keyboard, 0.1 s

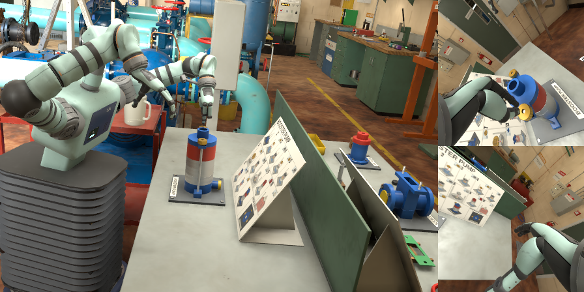R -141 335 1082, 0 100 0, 88 0 -47, 81, tips 13 -23 96, 18 100 97, 3 101 98. L -6 448 1403, 1 100 0, -27 0 96, 0, tips 10 -31 104, 16 -43 105, 6 -37 62. Base. Camera 690, 4 36 93, 99 -10 0

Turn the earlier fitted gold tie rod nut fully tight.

L> thumb 0 4 0 index -1 -6 0
